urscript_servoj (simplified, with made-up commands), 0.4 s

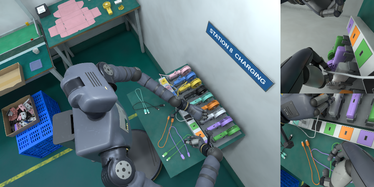R joints 54 43 -82 86 106 -62 35, 413 -101 110, -77 46 -44, 61 34 -71, 11, tips 17 28 107, 17 66 108, 6 43 74, -10 40 66, -22 39 60. L joints 29 26 -64 87 -20 -15 16, 585 4 91, 76 -8 -64, -22 90 -37, 0, tips 15 -38 124, 16 -55 125, 6 -44 70, -10 -40 62, -21 -39 56. Torso joints 814. Base. Camera 234 -307 1224, -1 47 -88, 96 -25 -14
right: servoj([0.9439, 0.7447, -1.4294, 1.4969, 1.8439, -1.0880, 0.6035])
right: rq_move(225)
right: set_thumb([0.017, 0.028, 0.107])
right: set_index([0.017, 0.066, 0.108])
right: set_middle([0.006, 0.043, 0.074])
right: set_ring([-0.010, 0.040, 0.066])
right: set_little([-0.022, 0.039, 0.060])
left: servoj([0.5143, 0.4524, -1.1092, 1.5187, -0.3411, -0.2574, 0.2869])
left: rq_move(255)
left: set_thumb([0.015, -0.038, 0.124])
left: set_index([0.016, -0.055, 0.125])
left: set_middle([0.006, -0.044, 0.070])
left: set_ring([-0.010, -0.040, 0.062])
left: set_little([-0.021, -0.039, 0.056])
set_torso([0.814])
set_base([0.000, 0.000, 0.0000])

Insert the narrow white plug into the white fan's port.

right: servoj([0.9437, 0.7441, -1.4291, 1.4948, 1.8447, -1.0887, 0.6019])
right: rq_move(224)
right: set_thumb([0.017, 0.029, 0.107])
right: set_index([0.018, 0.066, 0.107])
right: set_middle([0.006, 0.044, 0.074])
right: set_ring([-0.010, 0.041, 0.065])
right: set_little([-0.021, 0.039, 0.060])
left: servoj([0.7005, 0.4987, -1.2963, 1.5574, -0.1106, -0.3635, 0.2889])
left: set_thumb([0.016, -0.047, 0.121])
left: set_index([0.018, -0.046, 0.122])
left: set_middle([0.006, -0.044, 0.066])
left: set_ring([-0.010, -0.041, 0.058])
left: set_little([-0.021, -0.040, 0.053])
